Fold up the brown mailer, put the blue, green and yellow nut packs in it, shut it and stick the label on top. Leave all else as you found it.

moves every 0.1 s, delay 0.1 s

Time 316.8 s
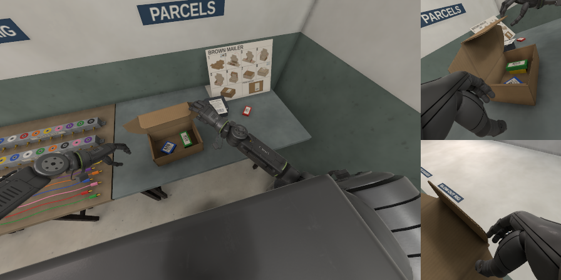C558 R486612354437549560454414522040t513513604i518566606m503565605r489566602l477568592e583614278 L413632311532594506459520411040t513487605i518434605m503435605r490434602l477432592e375570221 E484558

R519506510481506488500i499499500
R518505510482505487500i500502500
R516505509482505487500i500503500
R516504509482505488500
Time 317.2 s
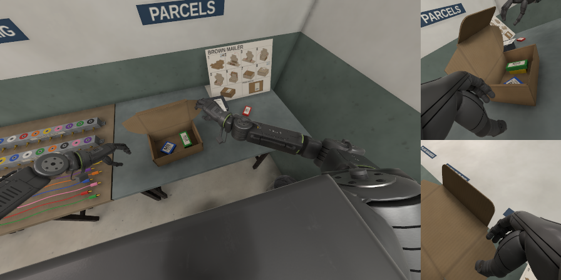C558 R492614357448569551446428543038t513513604i517563605m503565605r489566602l477568592e596593295 L413632311532594506459520411040t513487605i518434605m503435605r490434602l477432592e375570220 E484558

R515504509481505488500
R515504510481505488500
R515504510481505488500
R515504510481505488500
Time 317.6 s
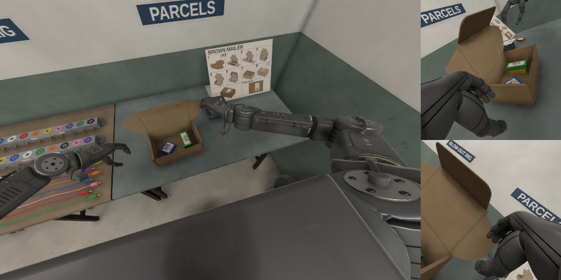C558 R497616360462584537441447560039t513513604i517565605m503565605r489566602l477568592e598580304 L413632311532594506459520411040t513487605i518434605m503435605r490434602l477432592e375570220 E484558

R515503509482505488500
R515503509482505488500
R514504509482505488500
R514504510481505488500e488477516
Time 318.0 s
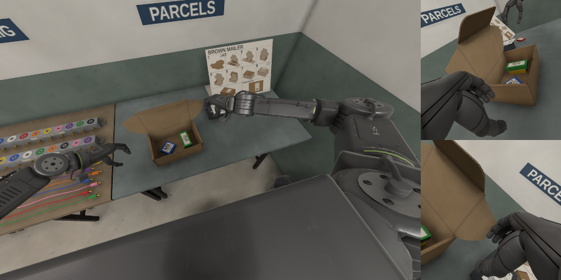C558 R503619363477596517439472574040t513513604i517565605m503565605r489566602l477568592e596568311 L413632311532594506459520411040t513487605i518434605m503435605r490434602l477432592e375570220 E484558

R512504509485500491500
R508504508493492497500
R505504507500485503500
R504504507505481506500
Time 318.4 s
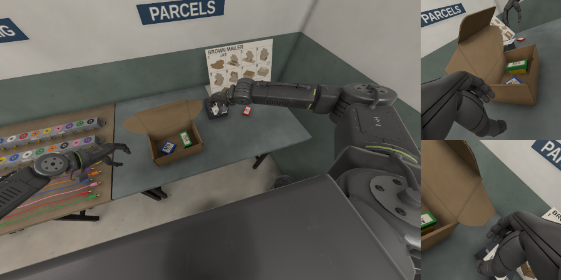C558 R507620366486599503437489577040t513513604i517565605m503565605r489566602l477568592e594563314 L413632311532594506459520411040t513487605i518434605m503435605r490434602l477432592e375570220 E484558

R504504507506480507500
R504504507506480507500
R504504508506480507500
R504504509506480507500
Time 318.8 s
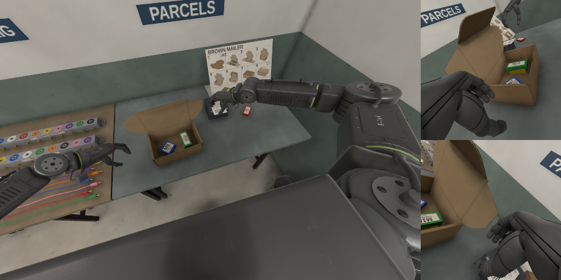C558 R508622368479598504422481560040t513513604i517565605m503565605r489566602l477568592e595562313 L413632311532594506459520411040t513487605i518434605m503435605r490434602l477432592e375570220 E484558

R503504509507480507500 L496497505504502501500
R503505508507479507500 L487493516509506503500
R503504507506479507500 L479490526514510504500
R502504508506479508500 L475488532517513504500
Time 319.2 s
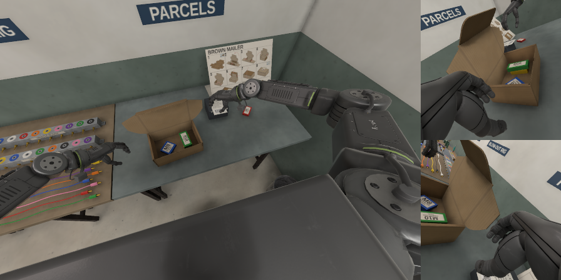C558 R509623372471595505412471539040t513513604i517565605m503565605r489566602l477568592e594568312 L411631313532594509457523413040t513487605i518434605m503435605r490434602l477432592e375571221 E484558

R501504509506479507500 L474488533518514504500
R499504510506479507500 L474487534518514504500
R494504513505479506500e462512515 L478489537516514504500
R486503519504480505500e445506523 L485492543512516503500
